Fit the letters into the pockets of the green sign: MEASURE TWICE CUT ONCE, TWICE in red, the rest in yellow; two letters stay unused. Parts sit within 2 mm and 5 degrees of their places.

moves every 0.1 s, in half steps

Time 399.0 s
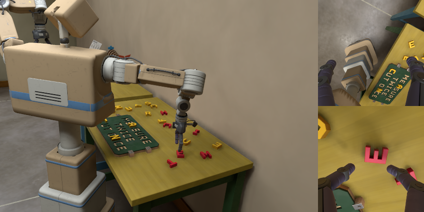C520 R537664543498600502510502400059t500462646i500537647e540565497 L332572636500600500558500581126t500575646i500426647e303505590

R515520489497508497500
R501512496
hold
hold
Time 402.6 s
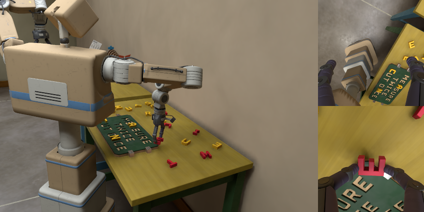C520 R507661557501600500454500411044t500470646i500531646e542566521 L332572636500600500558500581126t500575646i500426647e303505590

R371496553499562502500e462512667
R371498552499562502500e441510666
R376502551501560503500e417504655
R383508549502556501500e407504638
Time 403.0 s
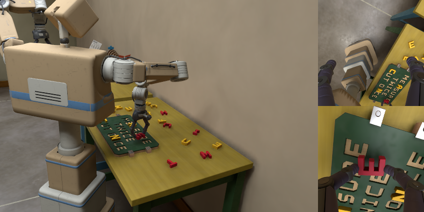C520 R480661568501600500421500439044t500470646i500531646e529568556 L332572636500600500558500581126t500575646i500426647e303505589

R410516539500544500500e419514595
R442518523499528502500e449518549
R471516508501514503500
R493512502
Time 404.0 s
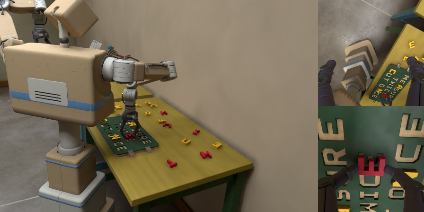C520 R470666573500600500411500453044t500470646i500531646e517572570 L332572636500600500558500581126t500575646i500426647e303505589

R504500495500502500500
hold
R501498498
hold
hold
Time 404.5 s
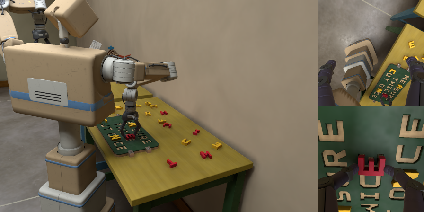C520 R470666573500600500411500454044t500470646i500531646e517572570 L332572636500600500558500581126t500575646i500426647e303505589

hold
R501500498499498497500
R501502498
R501506498
R501508498
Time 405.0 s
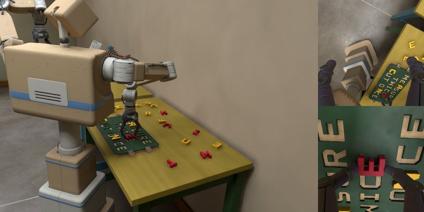C520 R470667573501600499411501453044t500470646i500531646e516573570 L332572636500600500558500581126t500575646i500426647e303505589

R501510498
hold
R499502497
hold
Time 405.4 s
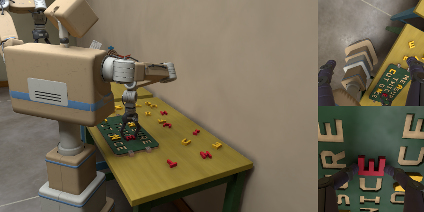C520 R470669573501600499411501454044t500470646i500531646e516574570 L332572636500600500558500581126t500575646i500426647e303505589

hold
hold
R501498498t500507499i500489498
Rt500499500i500499500
Rt500498500i500502500
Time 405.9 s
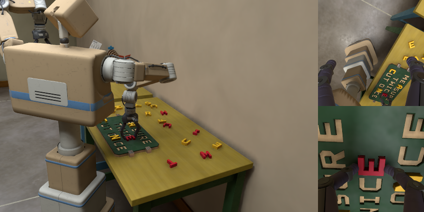C520 R470669573501600499411501454045t500469646i500531646e516574570 L332572636500600500558500581126t500575646i500426647e303505589

R501496498t500496500i500504500
R501490498t500496500i500504500
R501482496
R508472495t500498500
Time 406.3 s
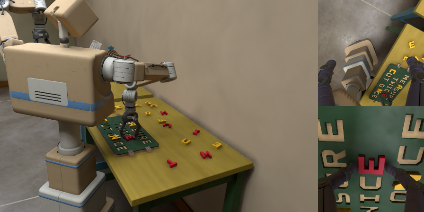C520 R470667573501600499412501453054t500465646i500535646e516573570 L332572636500600500558500581126t500575646i500426647e303505589

R523466491501502498500
R558468482501504498500t500499500
R592476471500506500500
R617488463499506502500
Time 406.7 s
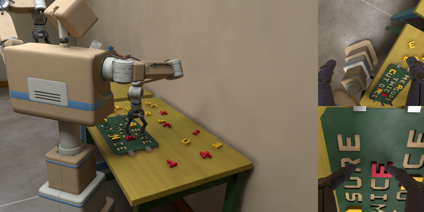C520 R482661570502600500410501456055t500464646i500536646e527568560 L332572636501600500558500581126t500575646i500426647e303505589

R631496460500508500500
R634498457500508500500
R638498458500510500500
R635498460501510498500
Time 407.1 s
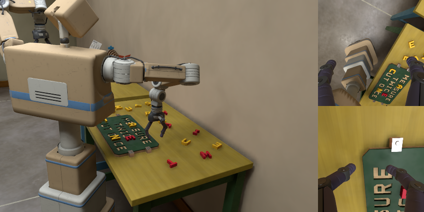C520 R510661562500600500408500461055t500464646i500536646e541565528 L332572636500600500558500581126t500575646i500426647e303505589

R633498461501508498500 L498498499
R633498459501508498500
R631496460501508498500
R633496461501508498500
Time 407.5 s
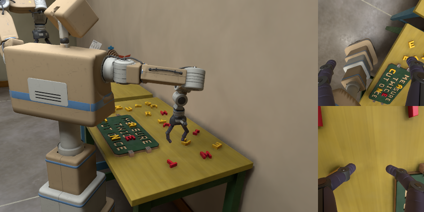C520 R538661554500600500405500467055t500464646i500536646e541565507 L332572636500600500558500581126t500575646i500426647e303505590

R635498460501508498500
R631504460501508498500
R619512464501506498500
R594520474499506497500
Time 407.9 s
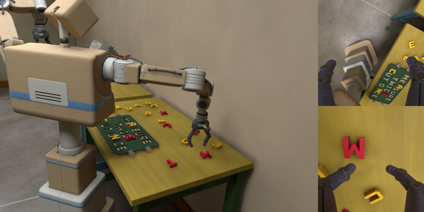C520 R565662545499600501404499473055t500464646i500536646e541565505 L332572636500600500558500581126t500575646i500426647e303505590

R560524484e506502541
R529522492e501502530
R509514499
R497508497501500498500
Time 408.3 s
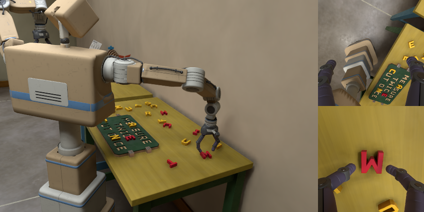C520 R574667543500600500403500474055t500464646i500536646e542566511 L332572636500600500558500581126t500575646i500426647e303505590

hold
hold
hold
hold
hold
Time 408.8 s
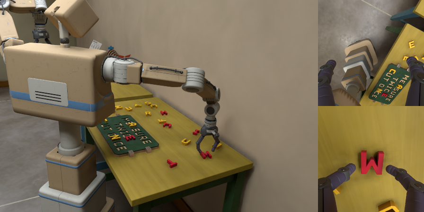C520 R574668543501600501403501474055t500464646i500536646e542566511 L332572636500600500558500581126t500575646i500426647e303505590

R496496500
R495496502
hold
R496496499
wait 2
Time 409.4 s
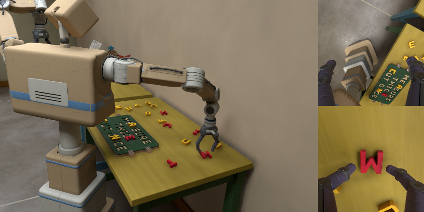C520 R573668544501600501403501474055t500464646i500536646e542566511 L332572636500600500558500581126t500575646i500426647e303505590

R497504497
R497512497
R497516497
R496512499
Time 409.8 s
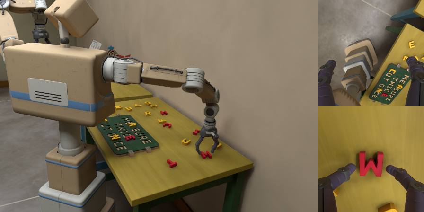C520 R573670543500600501403500474055t500464646i500536646e542567512 L332572636500600500558500581126t500575646i500426647e303505590

R498506499500500500500
hold
hold
R496496499
Rt500505500i500495500
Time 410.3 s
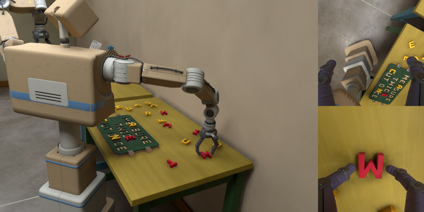C520 R573672543500600500403500474055t500464646i500535646e542567513 L332572636500600500558500581126t500575646i500426647e303505589

R498498499
Rt500505500i500495500
R498498499t500505500i500495500
Rt500505500i500495500
Rt500505500i500495500
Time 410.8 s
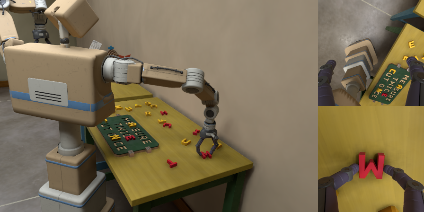C520 R573672543500600500403500474043t500471646i500530647e542567513 L332572636500600500558500581126t500575646i500426647e303505590

Rt500504499i500493499
R496486499t500508497i500486496
R496474499t500513496i500479494
R489458502500496500500i500480494
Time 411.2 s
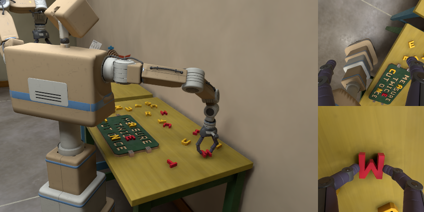C520 R573669543500600500403500474040t500471646i500528646e542567512 L333572636500600500558500581126t500575646i500426647e303505589

R476452508498492499500t500514497i500480494
R446456524498478499500
R415466544500464500500
R391480555500454500500
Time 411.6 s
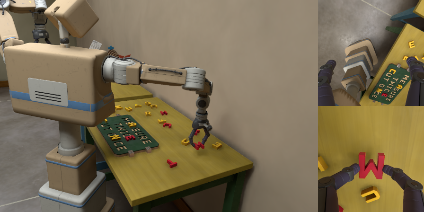C520 R560661550501600500410501456040t500472646i500528646e541564507 L332572636500600500558500581126t500575646i500426647e303505590

R378490563499450502500
R376496562499448502500
R371498564499446502500e503494570
R373498563499448502500e498492589
